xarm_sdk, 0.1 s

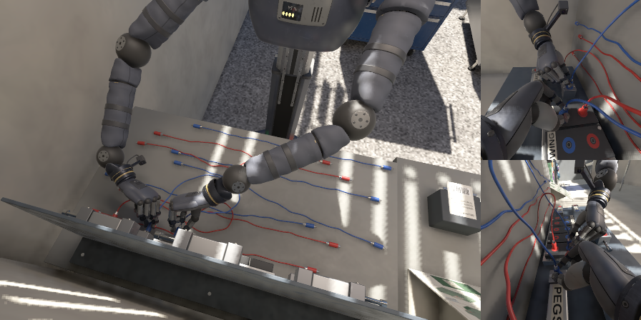R 637 -305 81, 76 22 -61, -3 95 30, 3, tips 17 34 125, 16 60 127, 6 45 63, -10 43 56, -22 42 51. L 641 -208 118, 75 -16 -64, 7 98 -16, 4, tips 16 -33 124, 16 -59 126, 7 -45 63, -10 -43 56, -22 -42 51. Base. Camera 779 10 848, -46 -13 -88, -24 97 -1
right.set_servo_cartesian([637.2, -305.3, 81.3, 153.8, 46.8, 162.0])
right.set_gripper_position(27)
right.move_thumb(17.1, 34.1, 124.6)
right.move_index(15.9, 59.5, 126.7)
right.move_middle(6.5, 44.8, 62.9)
right.move_ring(-10.4, 42.8, 55.7)
right.move_little(-21.6, 42.1, 50.7)
left.set_servo_cartesian([640.5, -208.3, 118.1, -166.0, 49.0, -173.6])
left.set_gripper_position(31)
left.move_thumb(16.1, -33.2, 124.3)
left.move_index(16.2, -58.8, 126.1)
left.move_middle(6.9, -44.7, 62.8)
left.move_ring(-9.8, -42.6, 55.9)
left.move_little(-22.3, -41.7, 50.6)
base.move(0.0, 0.0, 0.0)

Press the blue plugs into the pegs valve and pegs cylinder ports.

right.set_servo_cartesian([637.1, -305.2, 81.6, 153.8, 46.9, 161.8])
right.set_gripper_position(58)
right.move_thumb(17.1, 31.1, 123.6)
right.move_index(14.9, 62.6, 125.7)
right.move_middle(6.4, 44.8, 62.7)
right.move_ring(-10.5, 42.9, 55.4)
right.move_little(-21.1, 42.2, 50.7)
left.set_servo_cartesian([640.5, -207.5, 118.5, -166.1, 49.0, -173.5])
left.set_gripper_position(60)
left.move_thumb(17.1, -31.2, 124.3)
left.move_index(16.2, -62.8, 126.1)
left.move_middle(6.8, -44.7, 62.7)
left.move_ring(-9.8, -42.7, 55.7)
left.move_little(-22.0, -41.7, 50.5)
